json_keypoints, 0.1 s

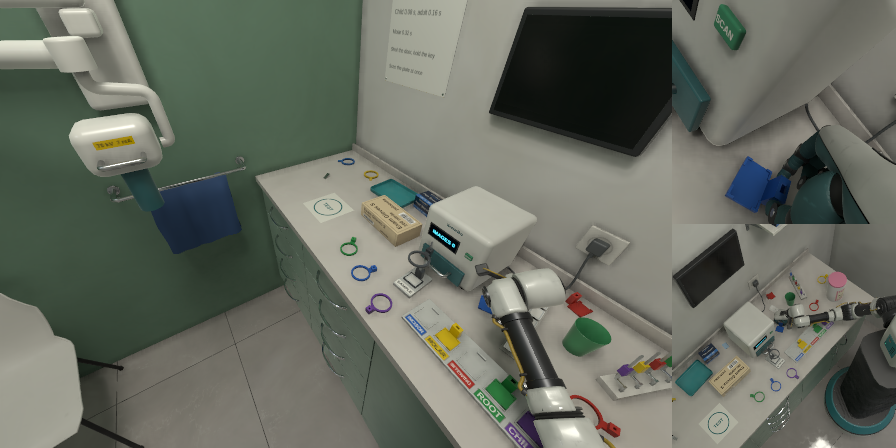R 491 -468 31, 0 0 -100, 81 -58 0, 9, tips 15 29 124, 16 63 125, 7 43 71, -9 40 63, -21 39 57. Base. Camera 77 -7 669, 77 -2 -64, -3 -100 0
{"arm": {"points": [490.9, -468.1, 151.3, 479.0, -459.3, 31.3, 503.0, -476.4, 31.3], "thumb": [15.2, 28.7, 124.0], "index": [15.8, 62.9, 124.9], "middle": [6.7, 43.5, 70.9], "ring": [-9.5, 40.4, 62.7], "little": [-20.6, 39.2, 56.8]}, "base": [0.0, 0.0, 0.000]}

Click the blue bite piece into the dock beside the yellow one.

{"arm": {"points": [491.0, -468.1, 164.3, 482.9, -462.1, 44.3, 499.2, -473.7, 44.3], "thumb": [16.0, 38.6, 121.4], "index": [17.3, 51.9, 121.9], "middle": [6.6, 43.4, 68.7], "ring": [-9.5, 40.4, 59.9], "little": [-20.2, 40.2, 54.9]}}
